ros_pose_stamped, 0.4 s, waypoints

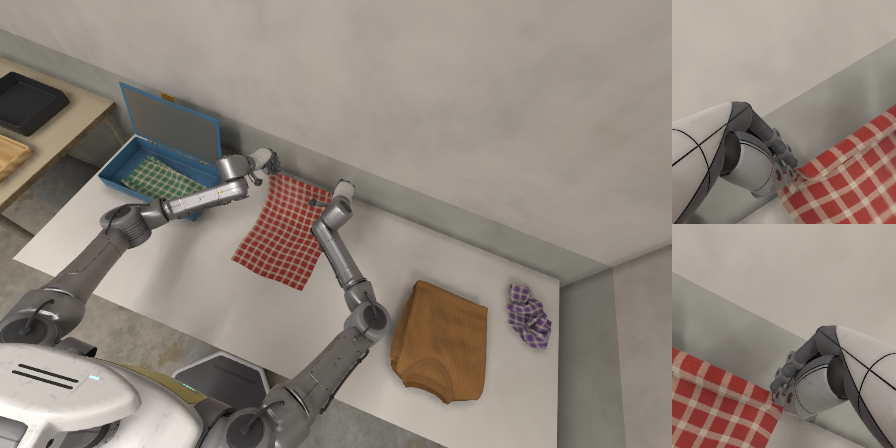R 871 -164 974, 31 16 -94, 95 -6 30, 0, tips 18 48 133, 25 57 135, 6 57 135, -11 52 131. L 874 91 975, 27 -22 -94, -94 12 -30, 0, tips 18 -45 134, 24 -59 136, 6 -57 135, -11 -52 132. Base. Camera 200 -265 1982, 48 5 -87, 35 -93 14
right_pose: {position: {x: 0.8711, y: -0.1635, z: 0.9743}, orientation: {x: 0.709, y: 0.683, z: 0.169, w: 0.049}}
right_gripper: {position: 0.0000}
right_thumb: {thumb_x: 0.0183, thumb_y: 0.0484, thumb_z: 0.1326}
right_index: {index_x: 0.0249, index_y: 0.0572, index_z: 0.1346}
right_middle: {middle_x: 0.0062, middle_y: 0.0566, middle_z: 0.1346}
right_ring: {ring_x: -0.0110, ring_y: 0.0522, ring_z: 0.1315}
left_pose: {position: {x: 0.8743, y: 0.0907, z: 0.9747}, orientation: {x: -0.638, y: 0.749, z: -0.175, w: 0.033}}
left_gripper: {position: 0.0000}
left_thumb: {thumb_x: 0.0177, thumb_y: -0.0449, thumb_z: 0.1336}
left_index: {index_x: 0.0243, index_y: -0.0592, index_z: 0.1362}
left_middle: {middle_x: 0.0062, middle_y: -0.0567, middle_z: 0.1351}
left_ring: {ring_x: -0.0111, ring_y: -0.0516, ring_z: 0.1316}
base: {forward: 0.0000, left: 0.0000, turn_left: 0.000}

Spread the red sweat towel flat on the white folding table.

right_pose: {position: {x: 0.8589, y: -0.1660, z: 0.9667}, orientation: {x: 0.709, y: 0.683, z: 0.169, w: 0.049}}
right_thumb: {thumb_x: 0.0193, thumb_y: 0.0625, thumb_z: 0.1257}
right_index: {index_x: 0.0232, index_y: 0.0479, index_z: 0.1313}
right_middle: {middle_x: 0.0059, middle_y: 0.0523, middle_z: 0.1327}
right_ring: {ring_x: -0.0110, ring_y: 0.0521, ring_z: 0.1315}
left_pose: {position: {x: 0.8623, y: 0.0891, z: 0.9671}, orientation: {x: -0.638, y: 0.750, z: -0.172, w: 0.036}}
left_gripper: {position: 0.0001}
left_thumb: {thumb_x: 0.0196, thumb_y: -0.0627, thumb_z: 0.1266}
left_index: {index_x: 0.0223, index_y: -0.0452, index_z: 0.1311}
left_middle: {middle_x: 0.0064, middle_y: -0.0518, middle_z: 0.1322}
base: {forward: 0.0001, left: 0.0001, turn_left: 0.000}
